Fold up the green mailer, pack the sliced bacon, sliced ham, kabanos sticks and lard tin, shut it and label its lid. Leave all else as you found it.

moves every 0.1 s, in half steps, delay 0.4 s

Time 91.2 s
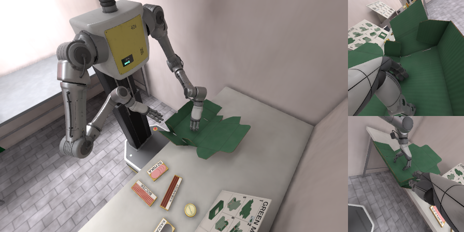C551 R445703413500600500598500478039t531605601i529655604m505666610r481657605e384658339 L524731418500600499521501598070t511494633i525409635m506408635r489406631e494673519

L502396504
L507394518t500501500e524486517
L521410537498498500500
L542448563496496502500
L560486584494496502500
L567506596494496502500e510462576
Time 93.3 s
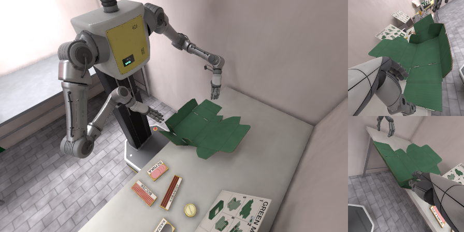C551 R446703413500600500598500478039t531605601i529655604m505666610r481657605e384658339 L563710471498599486513514598070t512492634i525406636m506406635r489406631e504649556

Lt516419468i503456477m499441480r495456487
Lt513439468i502468477m498450475r494452476
Lt507469478i501486487r495468479
Li500493493m499490490
Lt501495495i500497496m500497497r499495494
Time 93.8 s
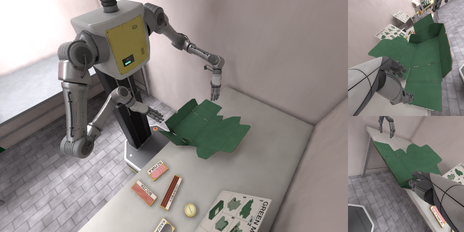C551 R446703413500600500598500478039t531605601i529655604m505666610r481657605e384658339 L563710471498599486513514598060t517458635i527379630m506385636r488393632e504649556

Ri500500501 Lt501496496
Rt497490510i500495507m500497503r500499501
Rt491460529i499485515m501487511r502493507
Rt484423535i497469524m502469520r504484515
Rt482402522i497469521m502461520r506473520
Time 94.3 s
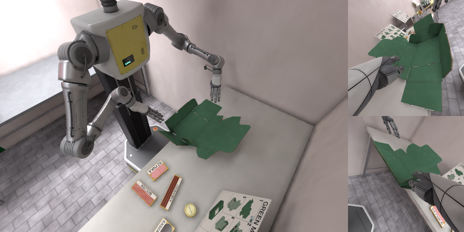C551 R446703413500600500598500478039t531605601i529655604m505666610r481657605e384658339 L563710471498599486513514598043t530399605i529346605m504334610r481345607e504649556

Rm501469512r506472517
Rt493457496i499485507m500479506r504479510
Rt498483496m500488502r502486505
Rt499492498r500490502
R504500500500498500500t500500499i500496501m500495500r500492501 L502502498
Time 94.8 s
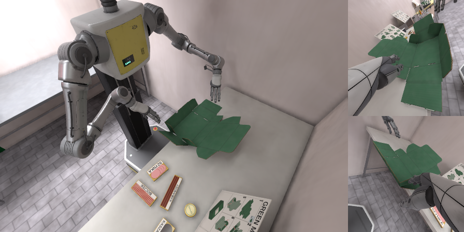C551 R446703413500600500598500478081t516534637i526627628m506636630r485640620e384658339 L563710471498599486513514598040t530396602i529345604m505334610r481343605e504649556

R542500499500490500500t501506501i500494501m500494500r500492501 L526524491502504500500
R584500497500482500500t502510501i500491500m500491500r500491500e583494478 L555548484506508498500
R606500495500478500500t501509501i500490500m500490500r500490500e603486473 L571562478508510498500
R610498495500478500500i500490500m500489500r500490500e603480475 L573564476508510498500
R608496497502478500500i500496500m500490500r500494500e599474477 L571562476508510498500
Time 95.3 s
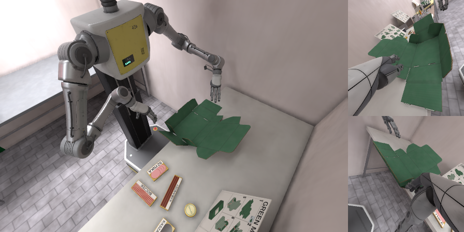C551 R446703413500600500598500479104t509490633i525611635m506613635r489613631e385658339 L563711471498599486513514598040t530396601i529345604m505334610r481343605e504649556

R604496499502476498500t500502498i500496500m500495500r500495500e597466477 L561560478506510498500
R604496497500476498500t501505499i500496500m500497500r500495500e593462481 L545566473504508496500
R604498495500478498500t500502500i500498500e591460485 L525572469504504496500
R606498497502478498500t500514500i499491499m500494499e586456489 L509548476
R606498497502478498500t500502500i500499500m500499500e584454493
